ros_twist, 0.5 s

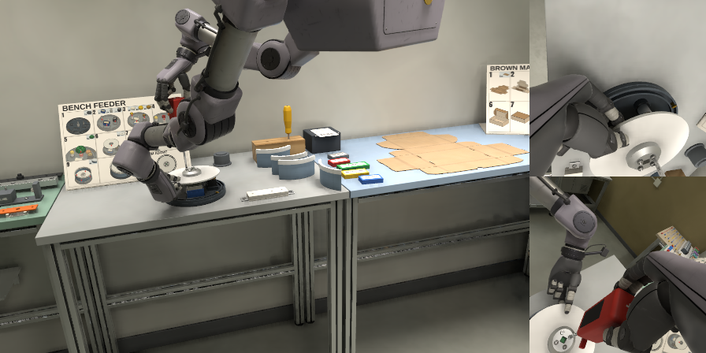R 638 -50 277, -1 -1 -100, 24 97 -2, 35, tips 11 19 124, 22 68 125, 5 71 125, -12 43 55, -28 40 51. L 607 7 67, 26 -96 -12, 3 -12 99, 0, tips 15 -40 125, 21 -54 125, 5 -53 125, -12 -43 55, -28 -40 51. Base. Camera -403 731 503, 63 -70 -34, -75 -66 -6

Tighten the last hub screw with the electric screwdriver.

right_twist: {linear: {x: -0.001, y: 0.002, z: 0.010}, angular: {x: 0.00, y: 0.00, z: 0.24}}
right_gripper: {position: 0.020}
right_thumb: {thumb_x: 0.002, thumb_y: 0.002, thumb_z: 0.000}
right_index: {index_x: 0.000, index_y: 0.000, index_z: 0.000}
right_middle: {middle_x: 0.000, middle_y: 0.000, middle_z: 0.000}
right_ring: {ring_x: 0.000, ring_y: 0.000, ring_z: 0.000}
right_little: {little_x: 0.000, little_y: 0.000, little_z: 0.000}
left_twist: {linear: {x: 0.000, y: 0.000, z: 0.000}, angular: {x: 0.00, y: 0.00, z: 0.00}}
left_gripper: {position: 0.000}
left_thumb: {thumb_x: 0.000, thumb_y: 0.000, thumb_z: 0.000}
left_index: {index_x: 0.000, index_y: 0.000, index_z: 0.000}
left_middle: {middle_x: 0.000, middle_y: 0.000, middle_z: 0.000}
left_ring: {ring_x: 0.000, ring_y: 0.000, ring_z: 0.000}
left_little: {little_x: 0.000, little_y: 0.000, little_z: 0.000}
cmd_vel: {linear: {x: 0.000, y: 0.000}, angular: {z: 0.000}}
